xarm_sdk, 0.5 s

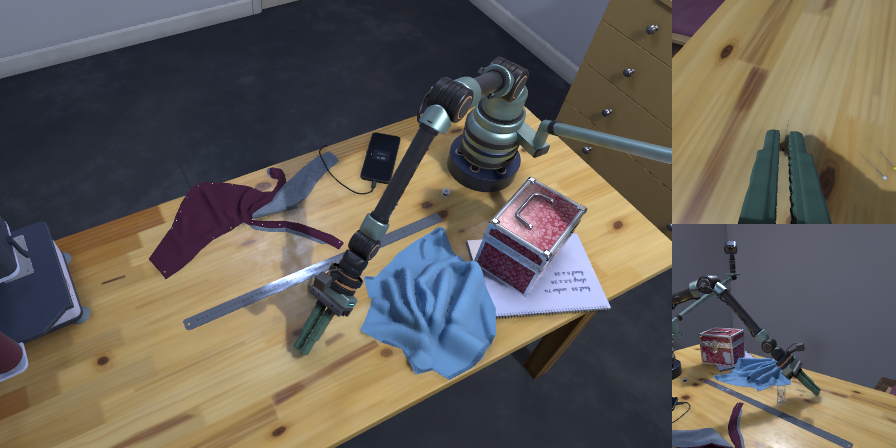R 626 253 785, 69 28 -66, 29 -95 -10, 7. Camera 806 680 1771, -30 -53 -79, -89 46 3
arm.set_servo_cartesian([626.0, 253.5, 785.1, -171.2, -47.7, 10.2])
arm.set_gripper_position(78)

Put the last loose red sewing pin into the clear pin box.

arm.set_servo_cartesian([627.6, 254.8, 772.4, -171.2, -47.7, 10.2])
arm.set_gripper_position(92)
